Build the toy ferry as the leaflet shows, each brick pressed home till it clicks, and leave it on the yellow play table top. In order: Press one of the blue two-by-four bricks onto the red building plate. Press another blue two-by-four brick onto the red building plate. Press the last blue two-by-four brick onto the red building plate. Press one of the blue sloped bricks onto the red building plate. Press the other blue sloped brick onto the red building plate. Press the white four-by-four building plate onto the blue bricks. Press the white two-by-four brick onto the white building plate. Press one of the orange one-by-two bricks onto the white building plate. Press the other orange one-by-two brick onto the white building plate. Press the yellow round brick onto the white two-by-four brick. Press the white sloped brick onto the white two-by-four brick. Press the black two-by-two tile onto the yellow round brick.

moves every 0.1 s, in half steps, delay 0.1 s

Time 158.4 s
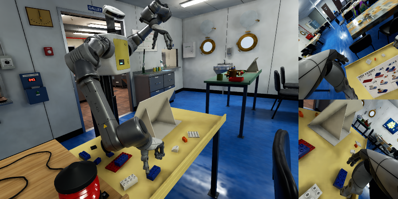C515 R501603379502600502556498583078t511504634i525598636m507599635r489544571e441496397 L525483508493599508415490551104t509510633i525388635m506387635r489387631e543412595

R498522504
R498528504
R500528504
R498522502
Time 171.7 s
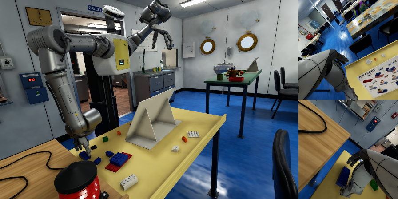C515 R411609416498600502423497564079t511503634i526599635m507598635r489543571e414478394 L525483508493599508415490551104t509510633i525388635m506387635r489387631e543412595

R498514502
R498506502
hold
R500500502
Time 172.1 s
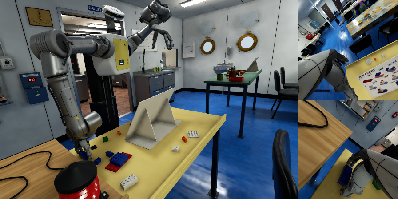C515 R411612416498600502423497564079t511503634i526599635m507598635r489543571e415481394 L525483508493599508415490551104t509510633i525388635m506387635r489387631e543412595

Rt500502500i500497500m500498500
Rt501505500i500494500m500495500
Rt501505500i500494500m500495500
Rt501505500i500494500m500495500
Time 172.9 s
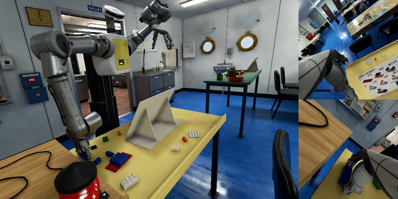C515 R411613416498600502423497564061t512511634i526588635m507589635r489543571e415481394 L525483508493599508415490551104t509510633i525388635m506387635r489387631e543412595

Rt500502500m500499500
Rt501518499i499492500m500493499r500500498
Rt503535493i498484498m499486496r500500497
Rt504545488i498478496m499480494r500500497
Rt504543488i498478496r500500497
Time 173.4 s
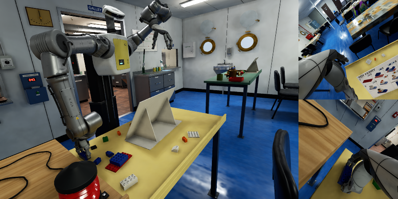C515 R411613416498600502423497564058t513514634i526587635m507588635r489543569e415481394 L525483508493599508415490551104t509510633i525388635m506387635r489387631e543412595

Rt504543488i498476496m500477494r500500497
Rt504543488r500500497
Rt504543488r500500497
Rt504543488r500501497
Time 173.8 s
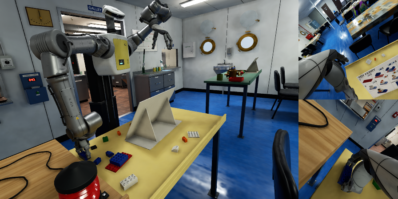C515 R411613416498600502423497564057t513514634i526587635m507587635r489543565e415481394 L525483508493599508415490551104t509510633i525388635m506387635r489387631e543412595

R498496502t504544487m499478494r500501497
R498486502t504544487r500501497
R500474502t504544487r500501498
R504456500t504543487i498476495
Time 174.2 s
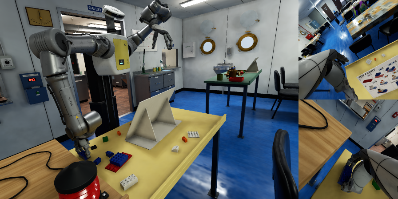C515 R411611416498600502423497564057t513514634i526587636m507587635r489545562e415480394 L525483508493599508415490551104t509510633i525388635m506387635r489387631e543412595

R510442497500498500500t504543487r500502499
R534440484500494500500t504543488
R558446468500492500500t504544488
R579460457500492500500t504544488e528486497
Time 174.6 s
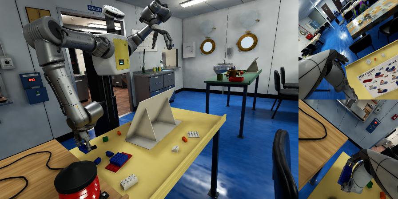C515 R416599413498600501421498561057t513514634i526587635m508587635r489547560e412471395 L525483508493599508415490551104t509510633i525388635m506387635r489387631e543412595

R590476452500490500500t504544488
R594490448500488500500t504544488
R592500448500488500500t504544488
R588510454498490500500t504544488
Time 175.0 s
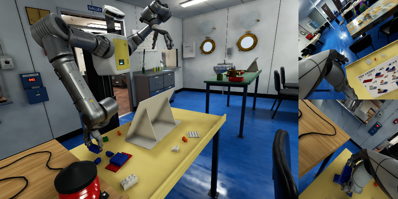C515 R435595402498600502417497555057t513514634i526587635m508587635r489547560e419470394 L526483508493599508415490551104t509510633i525388635m506387635r489387631e543412595

R579516459498490500500t504544487
R562522467498492500500t504544487
R545524477498496500500t504544487
R525524489498498500500t504544488
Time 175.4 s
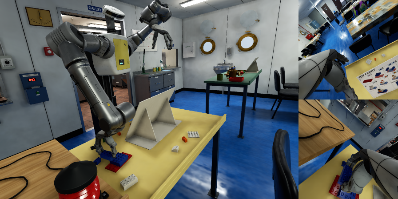C515 R451599393498600502413497550057t513514634i526587635m508587635r489547560e431478394 L525483508493599508415490551104t509510633i525388635m506387635r489387631e543412595

R511520495t504544487
R502510500t504544487
R500504502t504544487
Rt504544487
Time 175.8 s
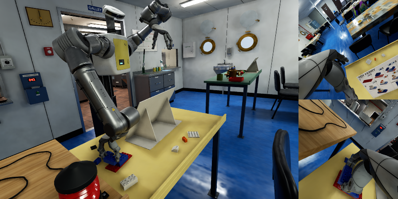C515 R453603392498600502413497549057t513514634i526587635m508587635r489547560e435483394 L525483508493599508415490551104t509510633i525388635m506387635r489387631e543412595

Rt504544487
Rt504544487
Rt504544487
R498496502500498500500t504544487
Rt504544487
R500498502t504544487
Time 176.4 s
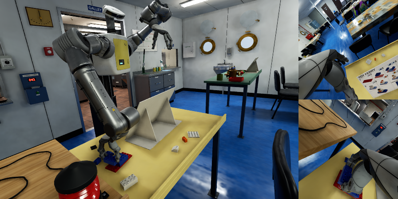C515 R453603392498600501413497549057t513514634i526587635m508587635r489547560e435483394 L525483508493599508415490551104t509510633i525388635m506387635r489387631e543412595

Rt504544487
Rt504544487
Rt504544487
Rt504544487
R498500502498504500500t504544487
R500504502498506500500t504544487
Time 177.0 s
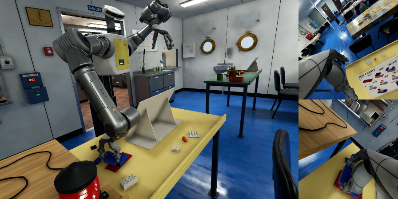C515 R453603392498600501413497549057t513514634i526587635m508587635r489547560e435483394 L525483508493599508415490551104t509510633i525388635m506387635r489387631e543412595

R500512502498504500500t504544487
R500518504t504544487
R500520504t504544487
R500516504t504544487
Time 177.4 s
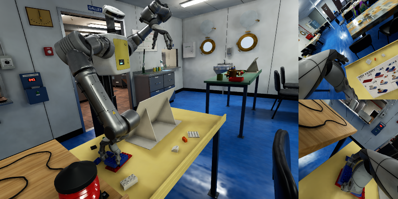C515 R453607392498600500414498551057t513514634i526587635m508587635r489547560e436486394 L525483508493599508415490551104t509510633i525388635m506387635r489387631e543412595

R500512504t504544487
R500508504t504544487
R500506504t504544487e508506503
R498504504t504544487e512506501
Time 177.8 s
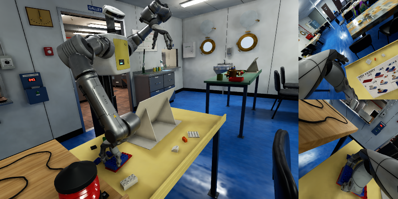C515 R454610392498600500414498551057t513514634i526587635m508587635r489547560e437488395 L525483508493599508415490551104t509510633i525388635m506387635r489387631e543412595

R498508504t504544487
R498512502t504544488
R498518502t504544488i497477496
R498524502t504544488
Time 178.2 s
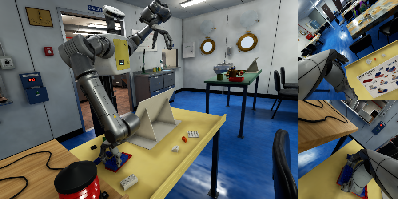C515 R453610392498600500414498551057t512513634i526586635m508587635r489547560e438489395 L525483509493599507415490551104t509510633i525388635m506387635r489387631e543412595

R498526502t504545488
R498526502t504545488
R498522502t504545488
R498518502t504545488
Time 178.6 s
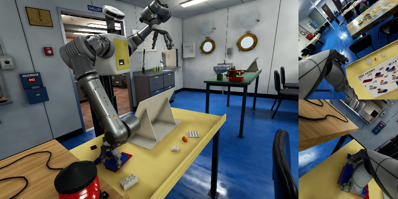C515 R453612392498600500414498551057t512513634i526586635m508587634r489547560e438490395 L525483509493599507415490551104t509510633i525388635m506387635r489387631e543412595

R498508502t504545488
R498498502t504545488
R498498502t504545488
Rt504545488
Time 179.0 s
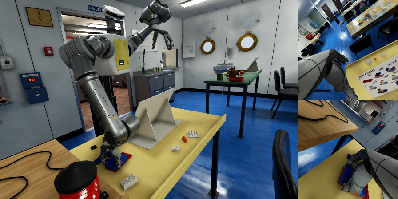C515 R453612392498600500414498551057t512513634i526586635m507587635r489547560e438490395 L525483508493599508415490551104t509510633i525388635m506387635r489387631e543412595

Rt504545488
Rt504545488
R500498504t504545488
Rt504545488
R500496502t504545488
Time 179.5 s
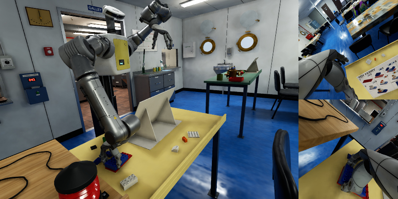C515 R453611392498600500414498551057t512513634i526586635m507587635r489547560e438489395 L525483508493599508415490551104t509510633i525388635m506387635r489387631e543412595

R498492502t504545488
R498490502t504545487
R500492502t504545487
R500494502t504545487
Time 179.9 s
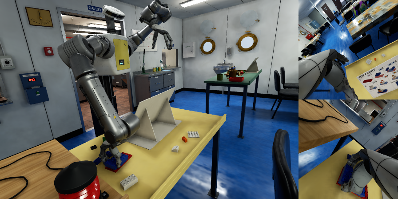C515 R453610392498600500414498551057t512513634i526586635m508587635r489547560e437488395 L525483508493599508415490551104t509510633i525388635m506387635r489387631e543412595

Rt504545488
R498496502t504545487
Rt504545487
Rt504545487
Rt504545487
Rt504545487
Rt504545487
Rt504545487
Rt504545487
Rt504545487
Rt504545487
R500500502t504545487
R498504502500502498500t504545487
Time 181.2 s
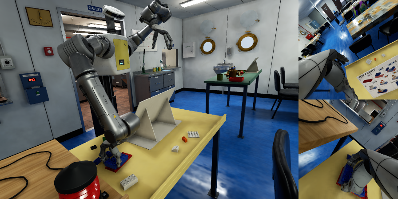C515 R453610392498600500414498551057t512513634i526586635m508587635r489547560e437488395 L525483508493599508415490551104t509510633i525388635m506387635r489387631e543412595

R498504502t504545487
R500502502500500500500t504545487
R500502504t504545487
R498504504t504545487
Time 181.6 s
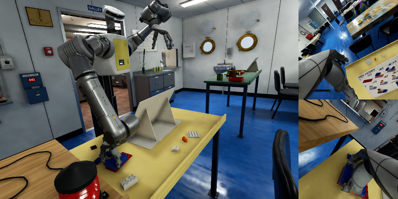C515 R453611392498600501415498552057t512513634i526586635m508587635r489547560e437489395 L525483508493599508415490551104t509510633i525388635m506387635r489387631e543412595

R498506504t504545487
R498506504t504545487
R498510504t504545488
R498512504t504545488
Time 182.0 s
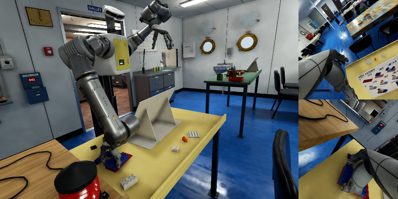C515 R453612392498600500415498552057t512513634i526586635m508587635r489547560e438490395 L525483508493599508415490551104t509510633i525388635m506387635r489387631e543412595

R498512504t504545488
R498514504t504545488
Rt504545488
R498512502t504545488
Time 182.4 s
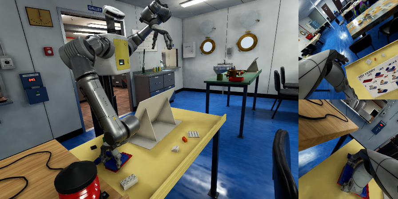C515 R453612392498600500415498552057t512513634i526586635m508587635r489547560e438490395 L525483508493599508415490551104t509510633i525388635m506387635r489387631e543412595

R498508502t504545488
R498506504t504545488
Rt504545488
Rt504545488
Rt504545488
Rt504545488
R498506502t504545488
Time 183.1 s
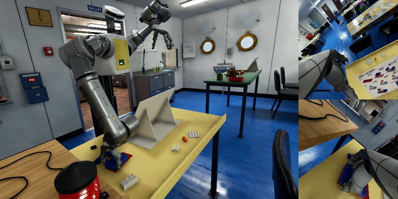C515 R453612392498600500415498552057t512513634i526586635m508587635r489547560e438490395 L525483508493599508415490551104t509510633i525388635m506387635r489387631e543412595

R498502502t504545488
R498498502t503535492i499483497m499484496
Rt501512499i500494499m500494499
R498498504498502500500t500499500i500501500m501500500
Rm500501500
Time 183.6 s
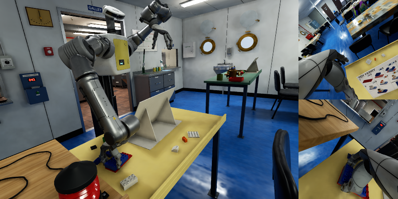C515 R453612392498600500415498552058t512512634i526587635m508587635r489547560e437490395 L525483508493599508415490551104t509510633i525388635m506387635r489387631e543412595

hold
R500498502t500501500i500501500m499501500
Rt500498500i500503500m500503500
Rt499495499i500507500m500507500r500499503
Rt499493499i500510500m500510500r500499506
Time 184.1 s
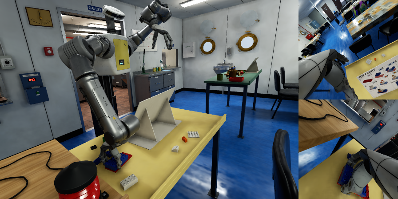C515 R453612392498600500415499553064t512509634i526589635m508590635r489547560e437489395 L525483508493599508415490551104t509510633i525388635m506387635r489387631e543412595

Rt499494500i500509500m499510500r500499506
Ri500505500m499505500r500499506
Rt500500501i500501500m500501500r500498505
R500496502i500499500m500498500r500498504
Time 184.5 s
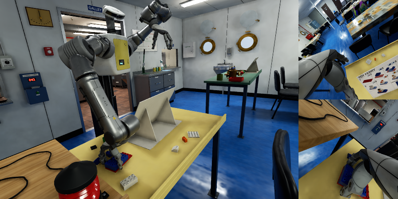C515 R453612392498600500415499553081t511503634i526599635m507600635r489545567e437489395 L525483508493599508415490551104t509510633i525388635m506387635r489387631e543412595

R500486502t500501500
R498474502
R498466502
R502468502
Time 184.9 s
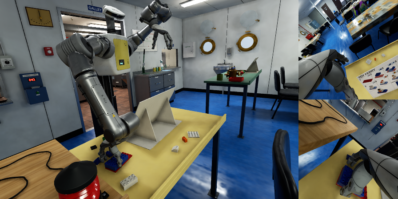C515 R453608392498600500415499553078t511504634i526598635m507599635r489543571e436487395 L525483508493599508415490551104t509510633i525388635m506387635r489387631e543412595

R511480495500498498500
R523492489
R534498484500498498500
R540498480498496498500
